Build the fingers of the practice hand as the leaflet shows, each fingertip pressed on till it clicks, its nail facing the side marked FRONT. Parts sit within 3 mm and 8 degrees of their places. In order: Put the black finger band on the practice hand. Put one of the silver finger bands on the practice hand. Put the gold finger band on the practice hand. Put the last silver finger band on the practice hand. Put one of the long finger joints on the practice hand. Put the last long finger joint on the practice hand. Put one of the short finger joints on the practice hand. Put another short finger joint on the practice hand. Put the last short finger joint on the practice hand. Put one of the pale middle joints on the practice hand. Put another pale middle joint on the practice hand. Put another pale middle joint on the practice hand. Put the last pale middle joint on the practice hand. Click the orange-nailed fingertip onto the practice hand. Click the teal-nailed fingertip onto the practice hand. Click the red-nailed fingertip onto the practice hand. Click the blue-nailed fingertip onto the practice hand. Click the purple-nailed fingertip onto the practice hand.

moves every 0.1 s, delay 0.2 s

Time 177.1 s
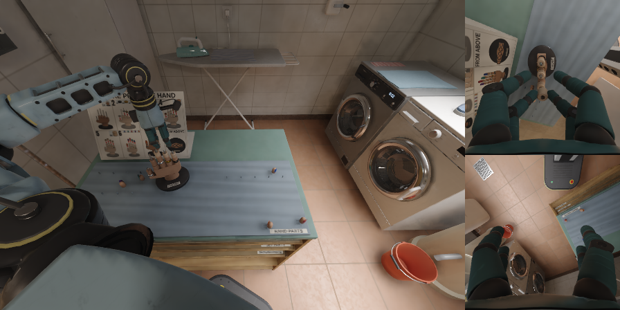C549 R588543262500600500412500547112t519434631i519566631m481566631r481434631e600502188 L437597348501600501539500408032t519524631i519476631m481485633r481515633e389548288 E529549

L489513496
hold
hold
hold
hold
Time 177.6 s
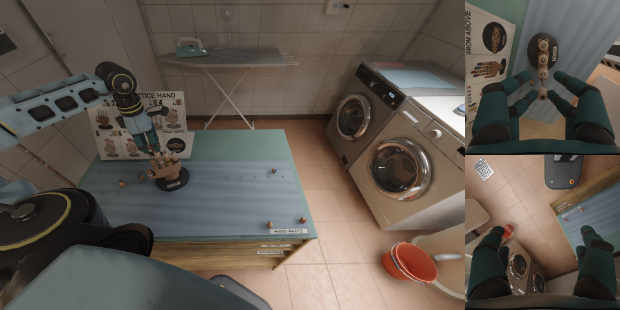C549 R588543262500600500412500547112t519434631i519566631m481566631r481434631e600502188 L432601347500600500538500408032t519524631i519476631m481485633r481515633e387547284 E529549

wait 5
L501499498
hold
hold
hold
L500502499
L500505499
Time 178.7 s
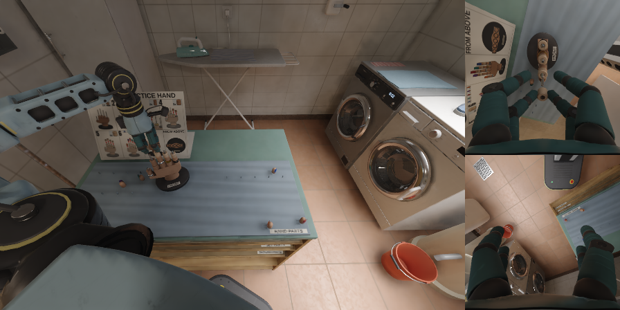C549 R588543262500600500412500547112t519434631i519566631m481566631r481434631e600502188 L432601346500600500538500408032t519524631i519476631m481485633r481515633e387547284 E529549

L500507499
L501508498
L501509498
L500509498
L500510499
